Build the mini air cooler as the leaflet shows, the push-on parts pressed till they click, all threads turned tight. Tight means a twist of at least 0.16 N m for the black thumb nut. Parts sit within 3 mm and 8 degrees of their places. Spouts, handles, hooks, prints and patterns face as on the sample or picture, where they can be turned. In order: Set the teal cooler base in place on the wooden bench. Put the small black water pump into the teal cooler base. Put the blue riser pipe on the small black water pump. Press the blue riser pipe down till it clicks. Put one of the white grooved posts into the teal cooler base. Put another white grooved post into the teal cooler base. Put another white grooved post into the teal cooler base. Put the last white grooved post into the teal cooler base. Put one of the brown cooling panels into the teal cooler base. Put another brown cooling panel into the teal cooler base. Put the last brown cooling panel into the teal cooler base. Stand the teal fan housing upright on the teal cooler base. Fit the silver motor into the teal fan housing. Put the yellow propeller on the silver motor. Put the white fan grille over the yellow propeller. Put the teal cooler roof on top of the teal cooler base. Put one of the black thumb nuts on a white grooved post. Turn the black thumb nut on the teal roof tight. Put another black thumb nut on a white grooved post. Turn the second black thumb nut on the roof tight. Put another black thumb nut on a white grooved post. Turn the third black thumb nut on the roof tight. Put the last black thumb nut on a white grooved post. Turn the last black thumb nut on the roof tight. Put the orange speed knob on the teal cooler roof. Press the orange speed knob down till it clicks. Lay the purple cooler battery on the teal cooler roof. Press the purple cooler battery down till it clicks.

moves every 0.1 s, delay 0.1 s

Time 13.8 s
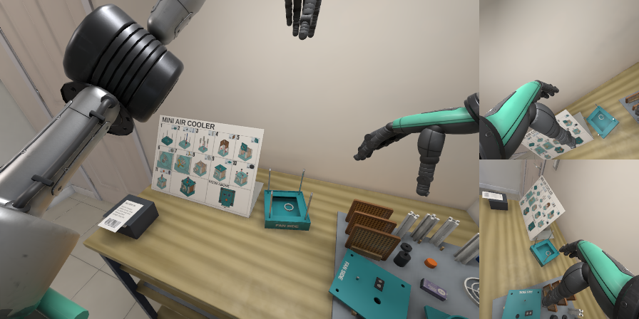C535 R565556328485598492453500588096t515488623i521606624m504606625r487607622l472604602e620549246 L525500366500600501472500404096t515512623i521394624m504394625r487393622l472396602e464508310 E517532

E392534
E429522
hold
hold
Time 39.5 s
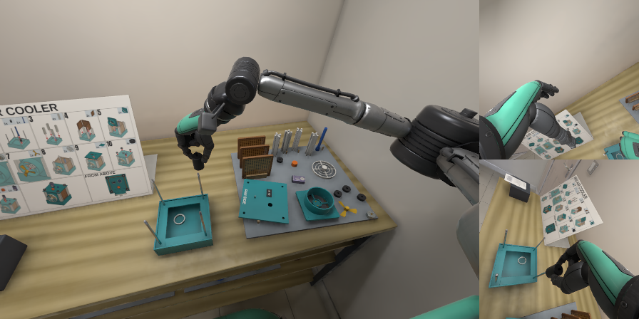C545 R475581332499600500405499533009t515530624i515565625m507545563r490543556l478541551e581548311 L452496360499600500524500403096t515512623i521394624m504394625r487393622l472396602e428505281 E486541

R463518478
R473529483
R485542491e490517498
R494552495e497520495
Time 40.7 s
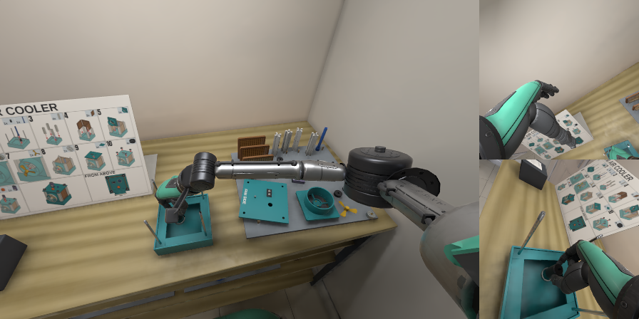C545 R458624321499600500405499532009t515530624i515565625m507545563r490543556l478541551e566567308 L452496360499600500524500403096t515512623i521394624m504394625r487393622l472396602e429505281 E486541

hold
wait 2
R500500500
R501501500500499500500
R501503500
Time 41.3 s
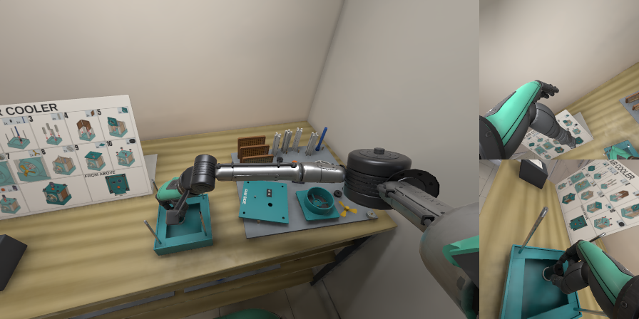C545 R458625321499600500405499532009t515530624i515565625m507545563r490543556l478541551e566567308 L452496360499600500524500403096t515512623i521394624m504394625r487393622l472396602e429505281 E486541

R501504500
R500505499
R500505499
R500505500
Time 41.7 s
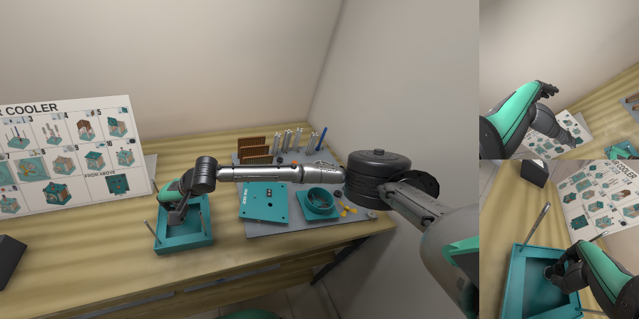C545 R459626321499600500405499532009t515530624i515565625m507545563r490543556l478541551e566568308 L452496360499600500524500403096t515512623i521394624m504394625r487393622l472396602e428505281 E486541

R500506500
Rt502532486
R500502500
hold
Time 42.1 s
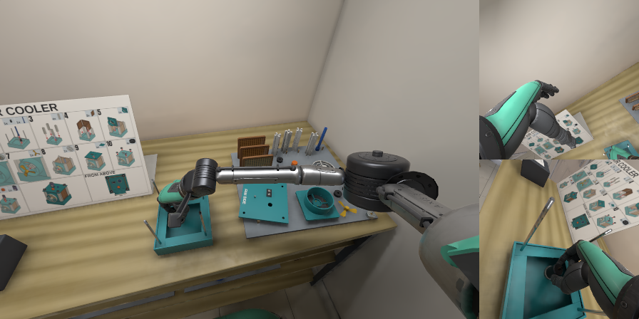C545 R459628321499600500405499532009t515530624i515565625m507545563r490543556l478541551e566569307 L452496360499600500524501403096t515512623i521394624m504394625r487393622l472396602e428505281 E486541

hold
R500503500t505539481i508461479
R500505500t505540480i508460478
R500507500t505541479
R500510500
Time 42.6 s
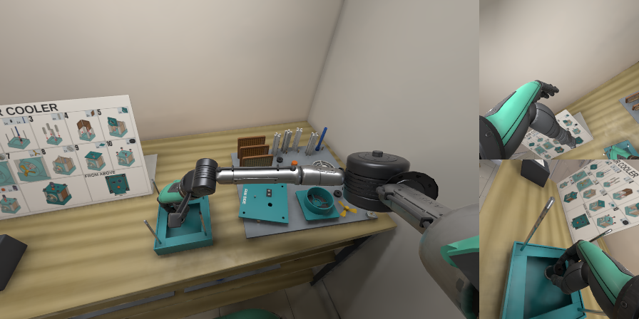C545 R459628322499600500405499532009t515531624i515565625m507545563r490543556l478541551e566569307 L452496360499600500524501403096t515512623i521394624m504394625r487393622l472396602e428505281 E486541

R500510500
R500511500
hold
hold
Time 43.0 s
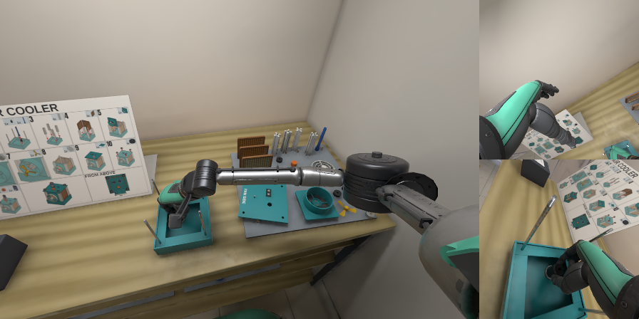C545 R458628322498600501405498532009t515531624i516565625m507545563r490543556l478541551e566569308 L452496360499600501524501403096t515512623i521394624m504394625r487393622l472396602e428505281 E486541

R500508501e499499501
R500505501
R500503501
R500501500t504532486i505468486
Rt501512497i501488497
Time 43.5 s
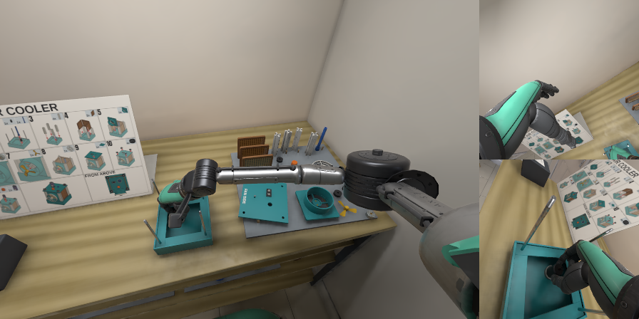C545 R458628322499600500405499532009t515531624i516565625m507545563r490543556l478541551e566568308 L452496360499600500524501403096t515512623i521394624m504394625r487393622l472396602e428505281 E486541

R499501500t500499500i499500500
Ri500501500
Rt500499500i501502500
Rt500499500i500502500
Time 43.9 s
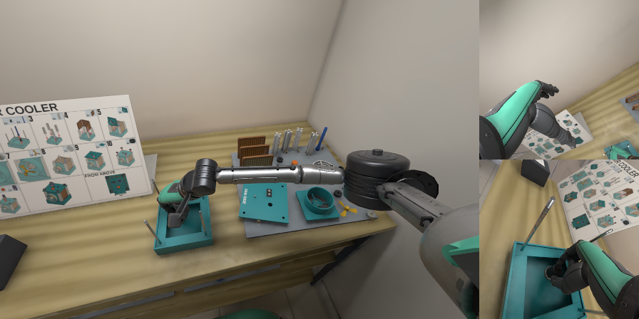C545 R459628321499600500405499532012t515528624i515566625m507545563r490543556l478541551e566568308 L452496360499600500524501403096t515512623i521394624m504394625r487393622l472396602e428504281 E486541

Rt500494500i500506500m500500502r500499501l500499501
R500500500t500492500m500499506r500499502l500499504
Rt500495500i499507500r500498506l500499503
Ri499507501m500500506r500499504l501498504
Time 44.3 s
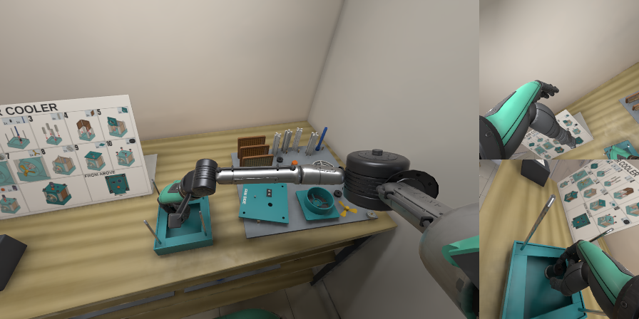C545 R459628321499600500405499532019t515522624i516569625m507544565r490542557l478541553e566568308 L452496360499600500524500403096t515512623i521394624m504394625r487393622l472396602e428504281 E486541

Ri499508501m500500506r500499507l501498503
Rt500501500i499508501r500499505l501499503
Ri499508500r500499503
Ri499509500r500500501l500500502
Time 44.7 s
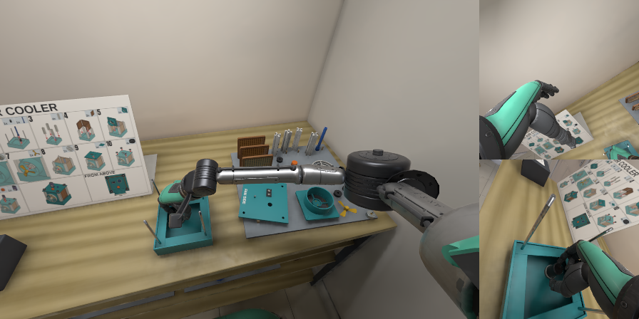C545 R459628321499600500405499532022t515521624i515571625m507544572r490541564l479538557e566568308 L452496360499600500524501403096t515512623i521394624m504394625r487393622l472396602e428504281 E486541

hold
Ri500509501
R498498500i500510501
R498494500l501501500
R497486500
R497477499i500508500
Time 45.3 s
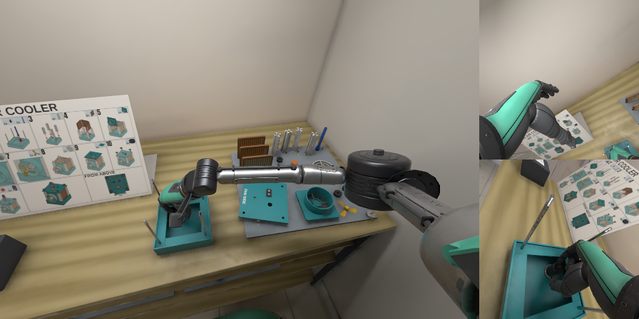C545 R459628322499600500405499532022t515521624i515574625m507544574r490540566l479539559e566568308 L452496360499600500524501403096t515512623i521394624m504394625r487393622l472396602e428504281 E486541

R498464499t500505500i500497500
R500455499i500491500
R500447500i500488500e501476509
R500443500t501511498i501490498m500500499r500500499e499474510
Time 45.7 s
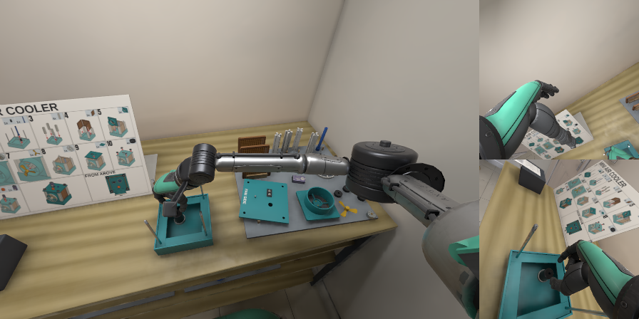C545 R459617321499600500405499532021t515524624i515576626m507544574r490540566l479539559e567563310 L452496360499600500524500403096t515512623i521394624m504394625r487393622l472396602e429504281 E486541

R501443502t500500501i500498500m500500501r500500501e500474509
R504447503500501499500t501507498i501490498m499500500r500500499e501477507
R510456510500503499500t502518493i503478493m500500497r500500497l500500498e505479504
R518469518501505499500t500496500i500502500m500500501r500500501l500500501
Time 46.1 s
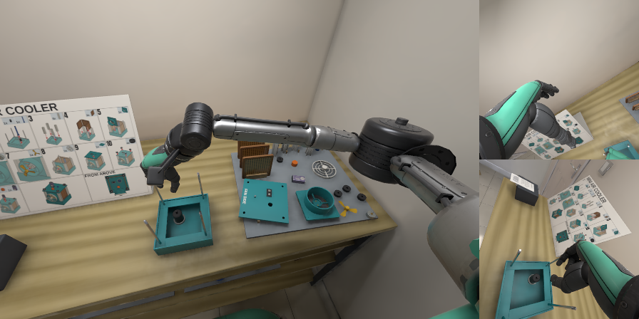C545 R459593322499600501405499532009t515530624i515565625m506544574r490540566l479539559e567553313 L452496360499600500524500403096t515512623i521394624m504394625r487393622l472396602e429504281 E486541

R527484527501507498500r500500502l500500501
R535496534501509498500i498513504m500500502r500500502
R539503540501511498500
R541506542502512497500
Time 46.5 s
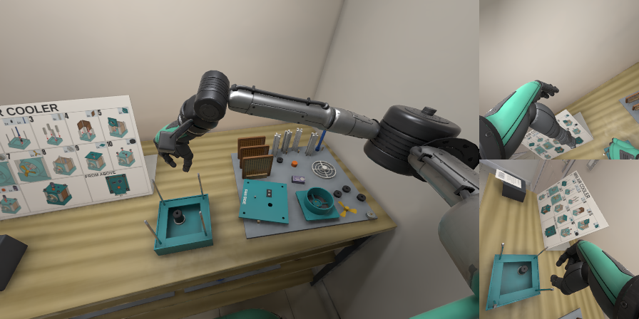C545 R469585332501600502409500541012t515528624i515566625m506544575r490540566l479539560e574549313 L452496360499600500524501403096t515512623i521394624m504394625r487393622l472396602e428505281 E486541

R541505541502512497500
R541505540502511497500e523496492
R541505541502511497500e520494493
R541506541502512497500
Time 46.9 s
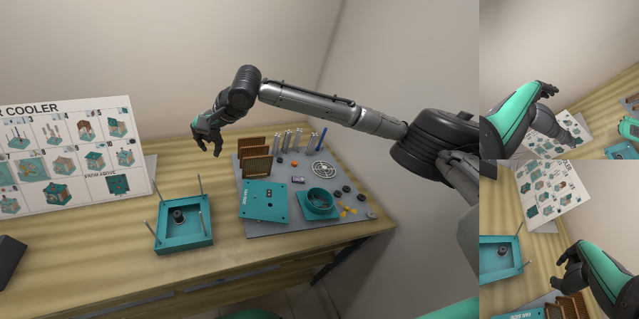C545 R485587349505600504417502555014t515526624i515567626m506544574r490540566l479539560e584548309 L452496360499600500524500403096t515512623i521394624m504394625r487393622l472396602e428505281 E486541

R541506542502512498500
R540505541502511498500
R541505539502511497500
R543505537503512497500
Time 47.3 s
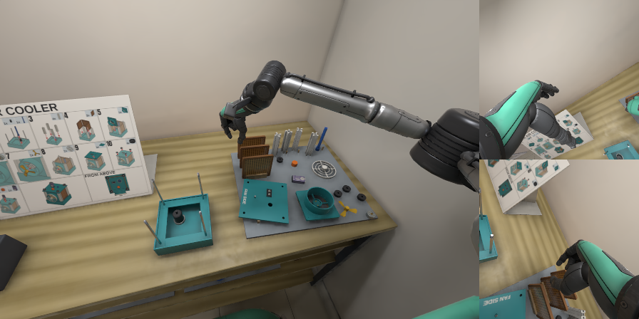C545 R502589365509600505426503568014t515526624i515567626m506544574r490540566l479539560e590547307 L452496360499600500524500403096t515512623i521394624m504394625r487393622l472396602e428505281 E486541

R546505533503512497500
R549505528502512497500e515496491
R552505523502511498500e517495490
R553505521502511498500e518495488
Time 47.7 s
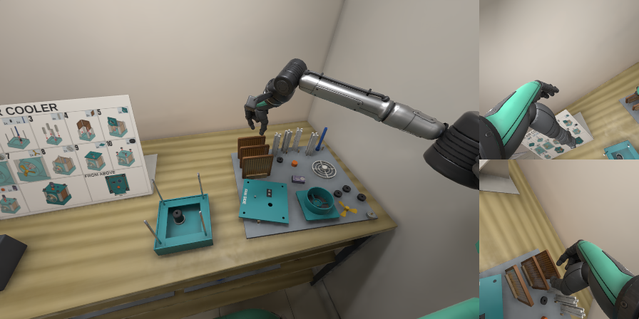C545 R520592379514599506439504579014t515526624i515567626m506544574r490540566l479539560e595547304 L452496360499600500524500403096t515512623i521394624m504394625r487393622l472396602e428505281 E486541

R555506519502511497500
R554505519502512497500
R555506519502512497500
R554505519502512497500
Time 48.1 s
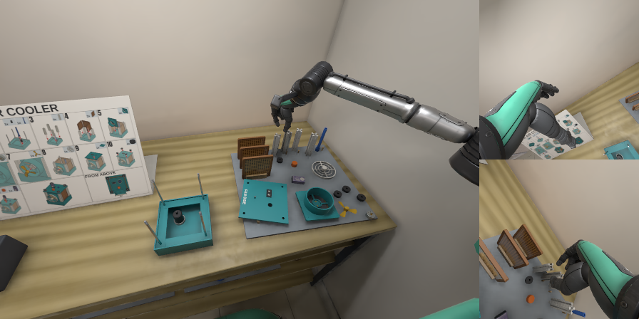C545 R542594387518598506452503588014t515526624i515567626m506544574r490540566l479539560e602546300 L452496360499600500524501403096t515512623i521394624m504394625r487393622l472396602e428505281 E486541

R554505519502511497500
R554505519502511497500
R554506519502511498500
R553507519503511498500e503498498
